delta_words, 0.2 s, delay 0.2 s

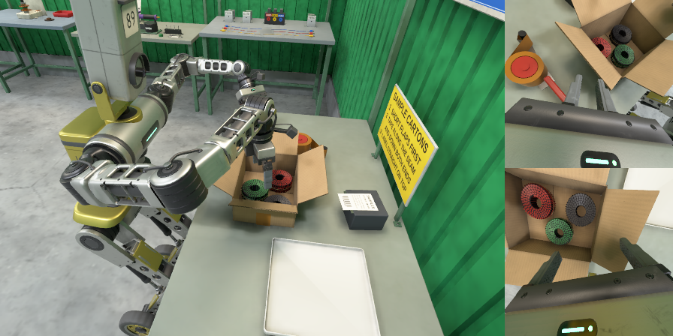R 41 536 642, 8 100 3, 26 1 -97, 108. L 44 562 1009, 38 70 -60, -83 -3 -55, 26. Base. Camera 753, 2 63 77, 100 -2 0

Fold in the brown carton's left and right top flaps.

R left 30 down 45 near 63 tipnear 2 cw 9 tipleft 5 L right 42 down 55 near 14 tipnear 11 cw 5 tipright 8 close 26 B500500500
